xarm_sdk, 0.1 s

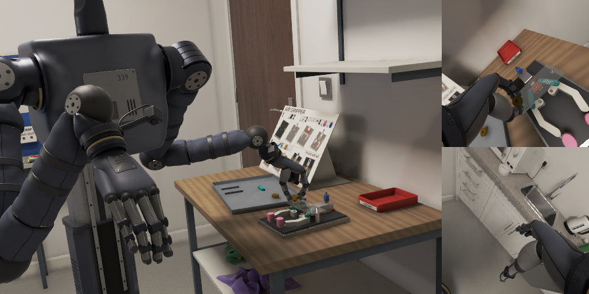R 469 -134 262, 0 0 -100, 100 0 0, 96, tips 15 -12 123, 21 106 124, 4 106 125, -13 107 122, -28 104 102. L 97 554 68, 1 -1 -100, -43 -90 0, 17, tips 16 -30 124, 24 -61 125, 7 -62 125, -10 -42 56, -22 -42 51. Base. Camera 1059 -403 524, -79 57 -20, 60 80 -9
right.set_servo_cartesian([469.3, -134.3, 261.9, -180.0, 0.0, 90.0])
right.set_gripper_position(850)
right.move_thumb(15.0, -11.9, 123.1)
right.move_index(21.1, 105.6, 124.2)
right.move_middle(4.0, 106.2, 125.3)
right.move_ring(-12.5, 106.7, 121.6)
right.move_little(-28.1, 104.3, 102.2)
left.set_servo_cartesian([96.7, 554.4, 68.4, 179.8, -0.5, -25.7])
left.set_gripper_position(151)
left.move_thumb(16.2, -29.7, 124.0)
left.move_index(24.0, -61.3, 124.7)
left.move_middle(6.7, -62.3, 125.0)
left.move_ring(-10.4, -42.4, 55.9)
left.move_little(-22.0, -41.9, 51.0)
base.move(0.0, 0.0, 0.0)

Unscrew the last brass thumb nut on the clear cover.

right.set_servo_cartesian([469.2, -133.5, 262.2, -180.0, 0.0, 90.0])
left.set_servo_cartesian([96.4, 555.3, 68.3, 179.5, -0.1, 0.8])
left.set_gripper_position(23)
left.move_thumb(16.5, -47.7, 118.1)
left.move_index(22.4, -53.7, 122.2)
left.move_middle(5.6, -53.6, 121.2)
left.move_ring(-10.7, -42.2, 55.8)
left.move_little(-21.3, -41.1, 51.3)
base.move(0.1, 0.2, 0.0)
